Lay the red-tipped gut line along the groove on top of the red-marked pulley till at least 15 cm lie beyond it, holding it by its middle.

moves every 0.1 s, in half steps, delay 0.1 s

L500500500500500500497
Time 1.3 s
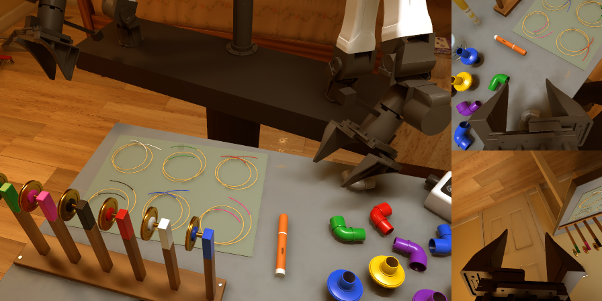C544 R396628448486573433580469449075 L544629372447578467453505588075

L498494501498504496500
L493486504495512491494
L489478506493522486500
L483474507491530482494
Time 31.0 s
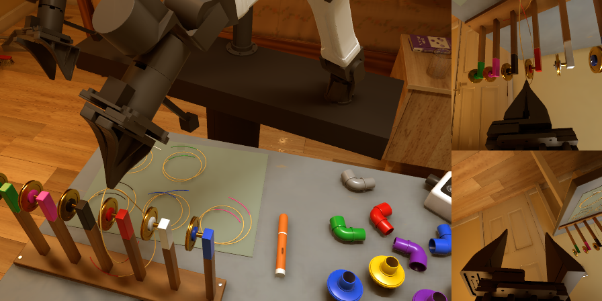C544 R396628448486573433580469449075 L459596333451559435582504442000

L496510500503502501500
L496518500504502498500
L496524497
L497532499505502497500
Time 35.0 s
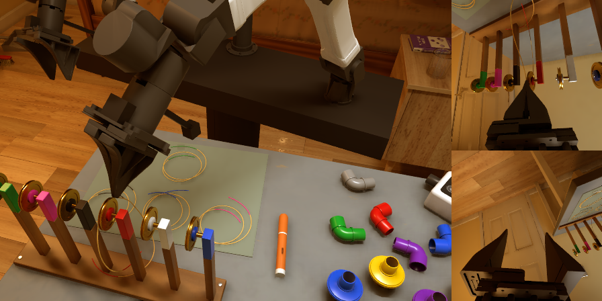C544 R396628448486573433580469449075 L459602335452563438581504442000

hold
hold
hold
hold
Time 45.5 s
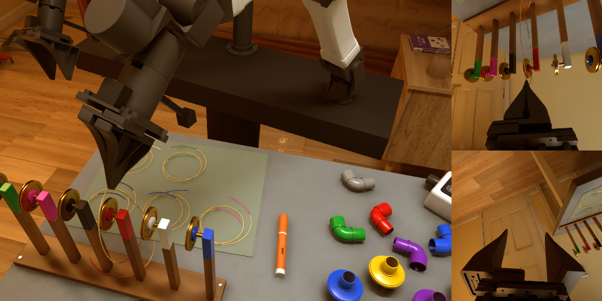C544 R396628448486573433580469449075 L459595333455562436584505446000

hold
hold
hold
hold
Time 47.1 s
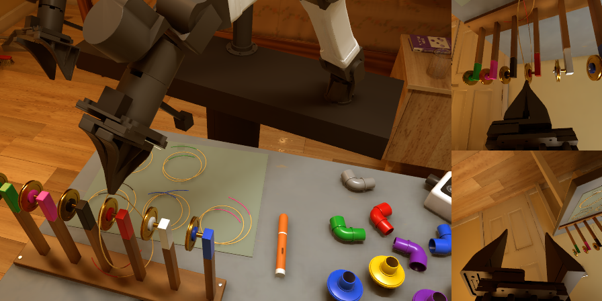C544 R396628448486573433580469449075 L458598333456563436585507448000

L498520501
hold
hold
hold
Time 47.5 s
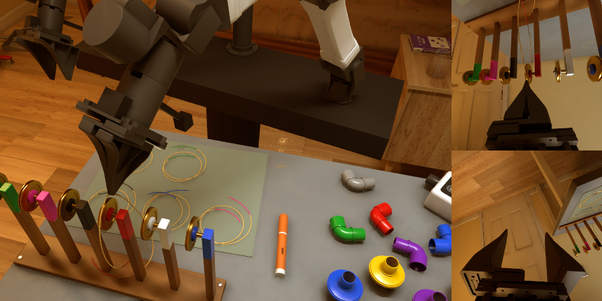C544 R396628448486573433580469449075 L458598333456563436586508449000

hold
hold
hold
hold
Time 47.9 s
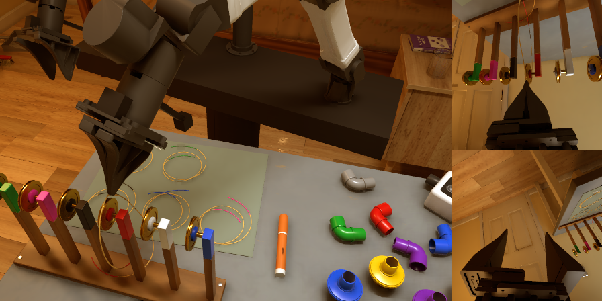C544 R396628448486573433580469449075 L458598333456563436586508449000

hold
hold
hold
hold
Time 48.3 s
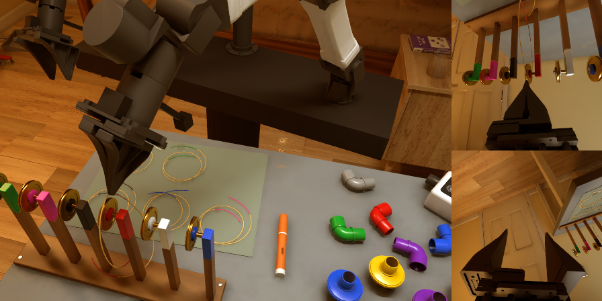C544 R396628448486573433580469449075 L458598333456563436586508449000

L501520502
L502522504505498497500
L501524506
L499524507507498496500
L503528505507496496500
L503528505507496496500
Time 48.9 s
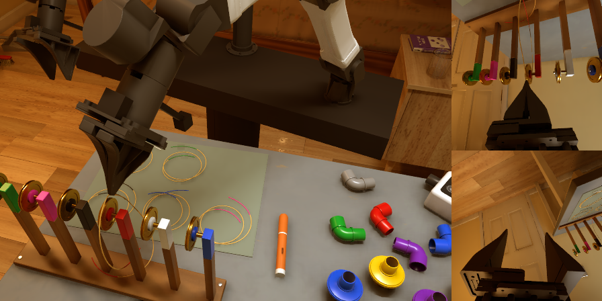C544 R396628448486573433580469449075 L458599333456564437586509449000

hold
hold
hold
hold
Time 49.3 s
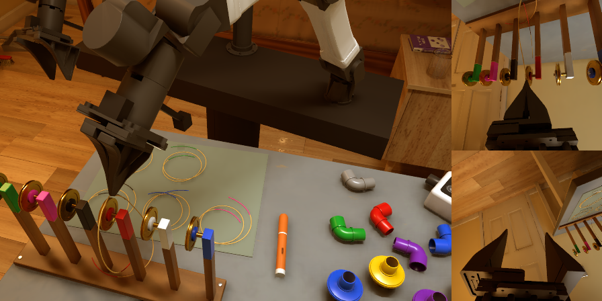C544 R396628448486573433580469449075 L458599333457565437586509450000

hold
hold
hold
hold
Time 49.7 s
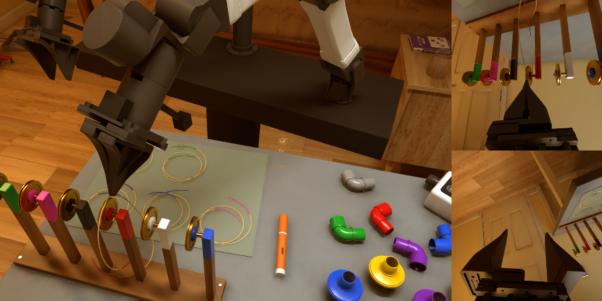C544 R396628448486573433580469449075 L458599333457565437586509450000

hold
hold
hold
hold
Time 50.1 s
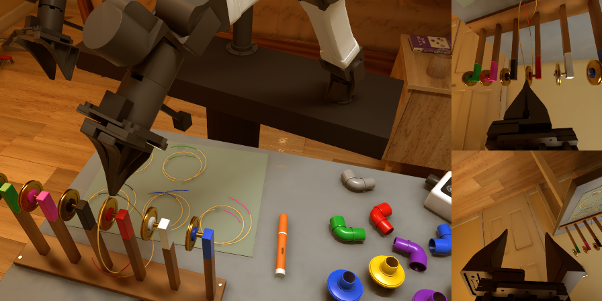C544 R396628448486573433580469449075 L458599333457565437586509450000

hold
hold
hold
hold
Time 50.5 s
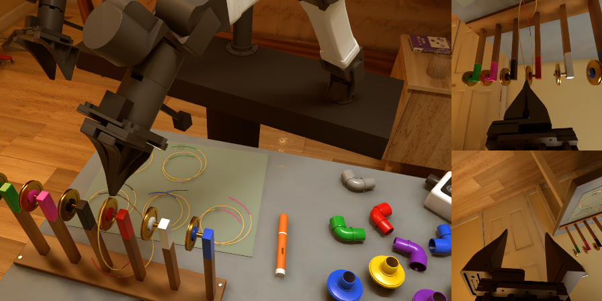C544 R396628448486573433580469449075 L458599333457565437586509450000

hold
hold
hold
hold
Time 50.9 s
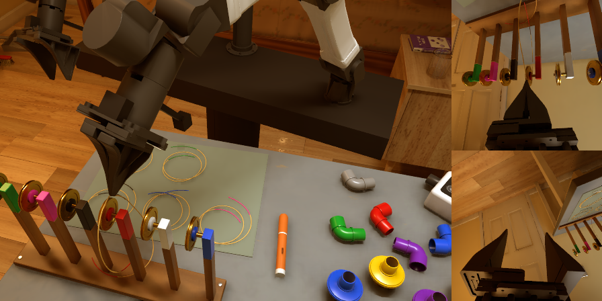C544 R396628448486573433580469449075 L458599333457565437586509450000

L502524504
L503526505506498495500
L505528504
L505526504506500495515
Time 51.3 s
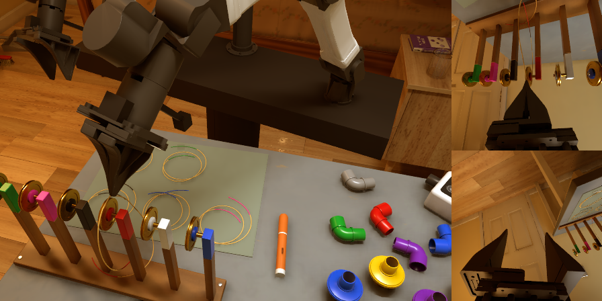C544 R396628448486573433580469449075 L459600334457565437587509451000

L503522505504500495500
L501522506
hold
hold
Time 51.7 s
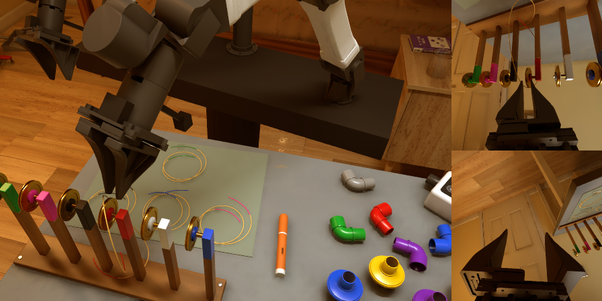C544 R396628448486573433580469449075 L459600334457565437586509451015

hold
hold
hold
hold
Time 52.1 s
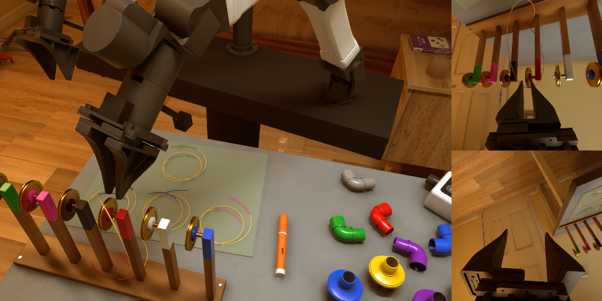C544 R396628448486573433580469449075 L459600334457565438586509451015

hold
hold
hold
hold
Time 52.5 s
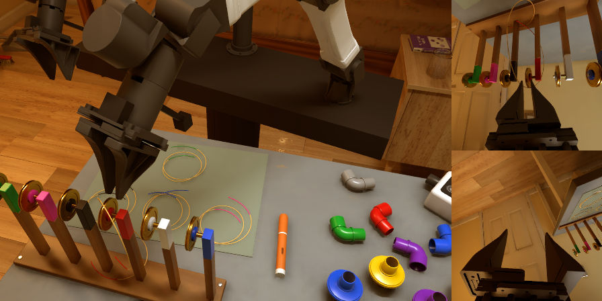C544 R396628448486573433580469449075 L459600334457565438586509451015

hold
hold
hold
hold
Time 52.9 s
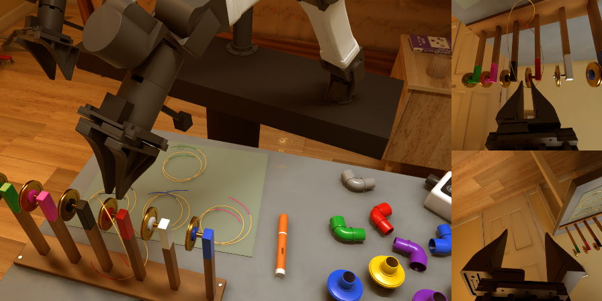C544 R396628448486573433580469449075 L459600334457565438586509451015

hold
hold
L502504512497492499500
L501486520493484504500
L504482529488474504500
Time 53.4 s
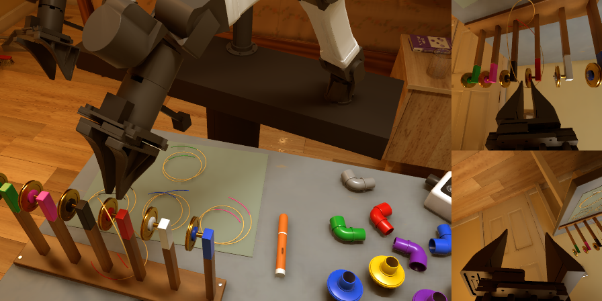C544 R396628448486573433580469449075 L459600335460564435589509455015

L500476530487468505500
L492480524486464503500
L485488515486462503500
L482496505485462501500
